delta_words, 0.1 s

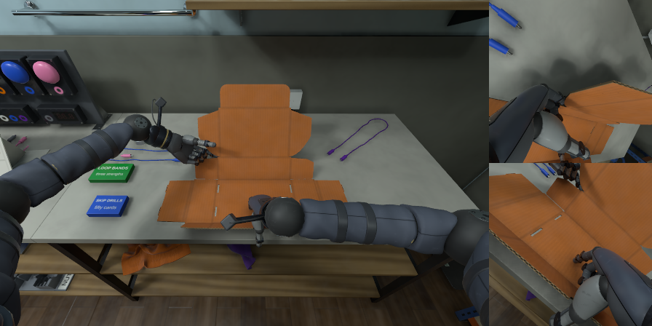R 30 549 303, -6 100 -4, -17 3 98, 68, tips 16 -8 123, 16 107 123, 6 44 74, -10 40 66, -21 39 60. L -100 456 509, 98 11 -16, 3 -89 -45, 56, tips 15 1 126, 15 -95 127, 6 -44 73, -10 -40 65, -21 -39 59. Base. Head 10 45. Camera 563, 0 71 71, 100 0 0

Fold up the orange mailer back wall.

R right 2 down 6 near 1 tipnear 1 close 4t499501500i501494502m500500500r500500500l500500500 L left 42 away 3 tipaway 0 open 8t500506499i500495499m500500502r500500502l500500501 B500500500
